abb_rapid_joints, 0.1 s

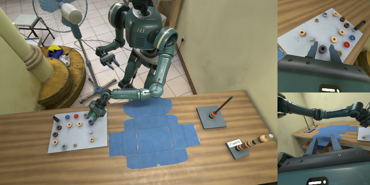R joints -12 13 -8 128 -87 70 -65, 303 -18 162, 11 99 1, 99 -11 1, 42. L joints 61 27 -72 78 25 -54 -123, 677 136 70, 76 -6 -64, -7 -100 0, 39. Torso joints 382. Base. Camera 741 605 967, -41 -36 -84, -68 73 1
T_ROB_R: MoveAbsJ [-11.9,13.3,-8.1,128.3,-86.7,69.5,-65.0], vmax, fine, tool0;
T_ROB_R: g_MoveTo 41.9;
T_ROB_L: MoveAbsJ [60.9,27.5,-72.2,78.0,24.6,-54.0,-123.2], vmax, fine, tool0;
T_ROB_L: g_MoveTo 39.1;
Set_torso [381.6];
Set_base [0.0,0.0,0.0];

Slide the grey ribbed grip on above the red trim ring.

T_ROB_L: MoveAbsJ [60.7,27.3,-72.3,77.6,24.3,-53.6,-123.1], vmax, fine, tool0;
